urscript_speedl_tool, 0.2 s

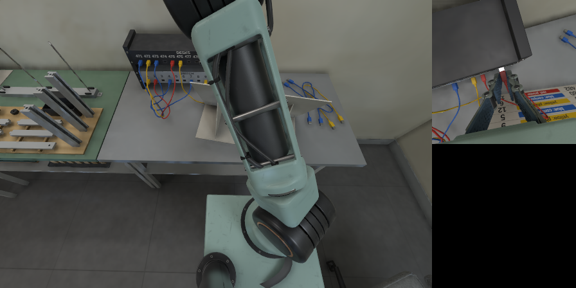R 51 462 640, 14 94 30, 99 -13 -6, 13. Base. Camera 1405, 0 87 49, 100 0 0

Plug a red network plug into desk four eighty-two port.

speedl(in_tool([0.024, 0.000, 0.007, 0.00, 0.03, -0.01]), a=5)
rq_move(255)
set_base([0.000, 0.000, 0.00])
